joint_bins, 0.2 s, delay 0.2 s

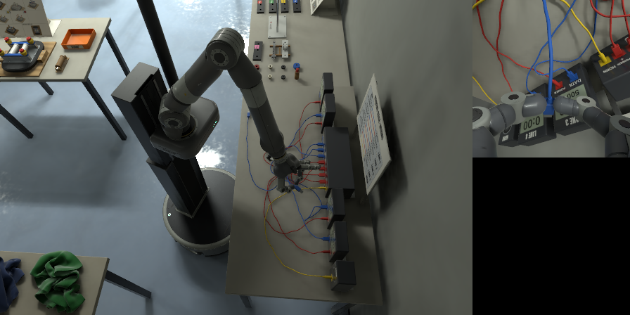R joints -26 32 -20 129 -20 -6 -36, 580 29 213, 43 -8 -90, 33 94 8, 7, tips 0 -18 159, 30 123 158, 0 12 160, -30 124 157. Torso joints 919. Base. Camera 731 -588 1507, -30 42 -86, 89 45 -8

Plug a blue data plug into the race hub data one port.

118 131 127 127 130 125 128 0 128 128 128 128 128 128 128 128 128 128 128 128 128 128 128 128
